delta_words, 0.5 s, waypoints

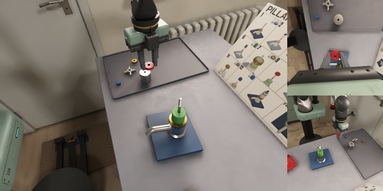R -12 326 405, 0 100 0, 92 0 39, 30. Base. Camera 530, -7 76 64, 100 9 0

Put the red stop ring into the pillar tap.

R right 71 up 30 near 120 tipaway 0 close 30 B500500500
